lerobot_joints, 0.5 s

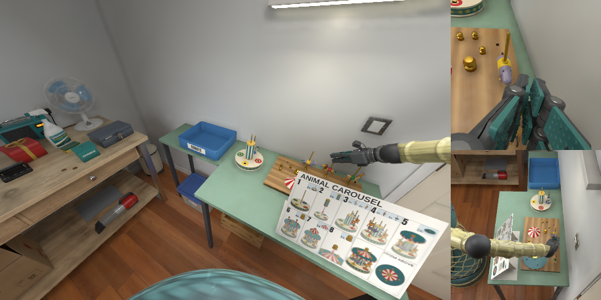R joints 129 40 11 87 31 -29 75, 896 -396 163, 50 55 -66, 74 -67 1, 4. Torso joints 671. Camera 133 22 711, 76 21 -62, 27 -96 0
{"j1.pos": 128.5, "j2.pos": 40.0, "j3.pos": 10.5, "j4.pos": 87.1, "j5.pos": 31.4, "j6.pos": -29.1, "j7.pos": 74.7, "grip.pos": 4, "t1.pos": 670.7}

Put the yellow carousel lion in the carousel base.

{"j1.pos": 134.4, "j2.pos": 38.2, "j3.pos": 7.9, "j4.pos": 89.1, "j5.pos": 30.9, "j6.pos": -28.7, "j7.pos": 79.9, "grip.pos": 0, "t1.pos": 669.6}
